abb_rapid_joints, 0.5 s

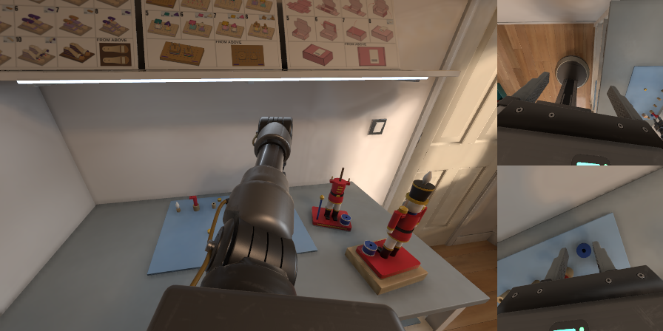R joints 25 106 -117 62 6 24 -8, 5 -927 53, 2 -31 -95, -100 -8 0, 47. L joints 160 -12 -138 77 -27 80 -163, 456 -25 504, 0 0 -100, 0 -100 0, 110. Torso joints 712. Base. Head -85 28. Camera 58 -93 636, 8 -88 -47, -100 -9 0
T_ROB_R: MoveAbsJ [24.6,105.6,-117.1,61.8,5.6,24.4,-8.1], vmax, fine, tool0;
T_ROB_R: g_MoveTo 46.5;
T_ROB_L: MoveAbsJ [160.4,-12.0,-137.6,77.0,-26.7,79.5,-162.6], vmax, fine, tool0;
T_ROB_L: g_MoveTo 110.0;
Set_torso [711.5];
Set_base [0.0,0.0,0.0];
Set_head [-85.0,27.8];

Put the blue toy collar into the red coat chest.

T_ROB_R: MoveAbsJ [25.6,104.5,-118.8,60.8,6.5,24.2,-7.6], vmax, fine, tool0;
